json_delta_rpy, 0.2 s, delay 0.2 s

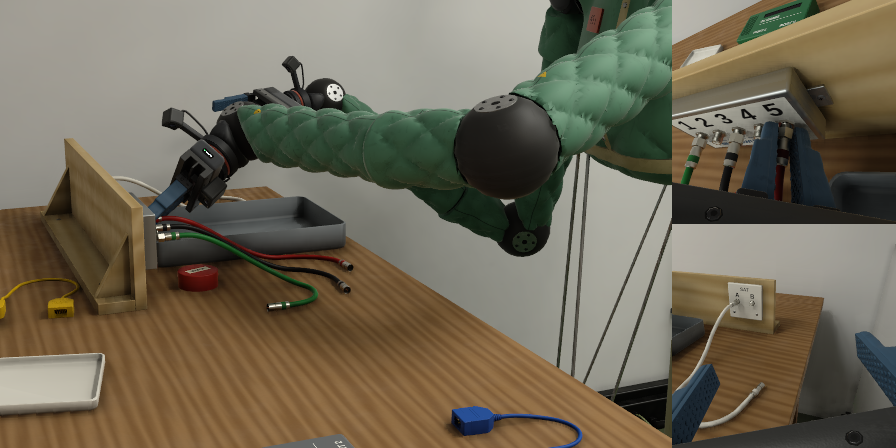R 725 -349 135, 91 41 -7, 41 -87 26, 110. L 914 171 82, 72 51 -47, 13 -77 -62, 12. Camera 978 1631 452, -21 -94 -25, -98 22 0

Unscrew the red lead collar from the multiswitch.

{"right": {"position": {"x": 0.0, "y": 0.6, "z": 0.2}}, "left": {"position": {"x": -0.5, "y": 1.2, "z": -0.2}, "rotation": {"roll": -24.1, "pitch": -4.2, "yaw": 0.6}, "grip": 0.00}}
